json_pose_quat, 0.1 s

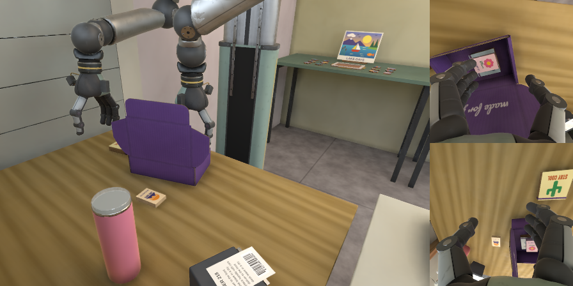R 429 -293 152, 12 0 -99, -99 5 -12, 87, tips 0 -53 145, 23 51 146, 0 51 146, -23 51 146. L 334 -26 128, 0 0 -100, 27 96 0, 88, tips 0 54 145, 23 -52 146, 0 -52 146, -23 -52 146. Base. Camera 986 282 464, -84 -31 -45, -35 94 2
{"right": {"position": [0.429, -0.293, 0.152], "rotation": [0.044, -0.689, 0.722, -0.045], "gripper": 0.087, "thumb": [0.000, -0.053, 0.145], "index": [0.023, 0.051, 0.146], "middle": [0.000, 0.051, 0.146], "ring": [-0.023, 0.051, 0.146]}, "left": {"position": [0.334, -0.026, 0.128], "rotation": [0.000, 0.134, 0.991, -0.001], "gripper": 0.088, "thumb": [0.000, 0.054, 0.145], "index": [0.023, -0.052, 0.146], "middle": [0.000, -0.052, 0.146], "ring": [-0.023, -0.052, 0.146]}, "base": [0.000, 0.000, 0.000]}

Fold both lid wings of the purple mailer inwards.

{"right": {"position": [0.423, -0.282, 0.159], "rotation": [0.048, -0.710, 0.701, -0.048], "gripper": 0.088, "index": [0.023, 0.052, 0.146], "middle": [0.000, 0.052, 0.146], "ring": [-0.023, 0.052, 0.146]}, "left": {"position": [0.338, -0.001, 0.140], "rotation": [-0.013, 0.211, 0.977, -0.005], "gripper": 0.089, "index": [0.023, -0.051, 0.146]}}
